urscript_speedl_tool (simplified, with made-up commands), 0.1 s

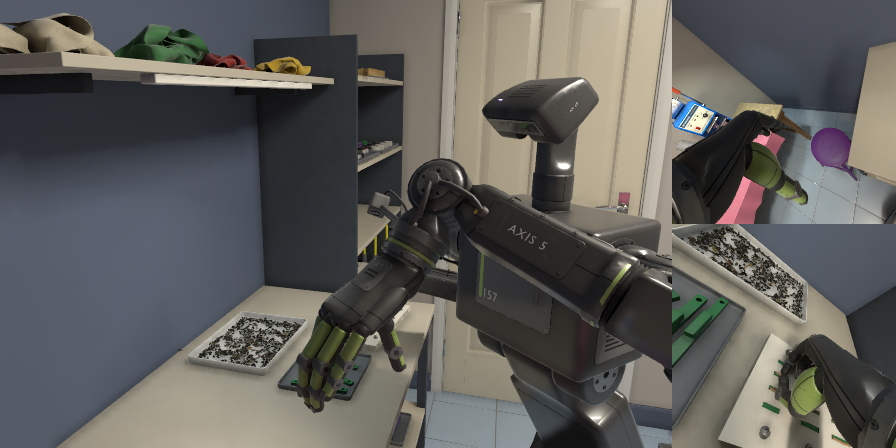R 40 646 1324, 0 100 0, -88 0 47, 0, tips 18 39 106, 19 53 108, 6 44 65, -10 41 58, -21 41 53. L 18 300 512, 0 100 0, 88 0 48, 96, tips 15 12 123, 21 -106 124, 4 -106 125, -13 -107 122, -28 -104 102. Base. Camera 662, 0 24 97, 100 1 0

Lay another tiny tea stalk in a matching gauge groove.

right: speedl(in_tool([0.008, -0.006, 0.004, 0.00, 0.00, 0.00]), a=5)
right: rq_move(255)
right: set_thumb([-0.008, -0.010, -0.004])
right: set_index([0.000, 0.000, 0.000])
right: set_middle([0.000, 0.000, 0.000])
right: set_ring([0.000, 0.000, 0.000])
right: set_little([0.000, 0.000, 0.000])
left: speedl(in_tool([0.000, 0.000, 0.000, 0.00, 0.00, 0.00]), a=5)
left: rq_move(0)
left: set_thumb([0.000, 0.000, 0.000])
left: set_index([0.000, 0.000, 0.000])
left: set_middle([0.000, 0.000, 0.000])
left: set_ring([0.000, 0.000, 0.000])
left: set_little([0.000, 0.000, 0.000])
set_base([0.000, 0.000, 0.00])
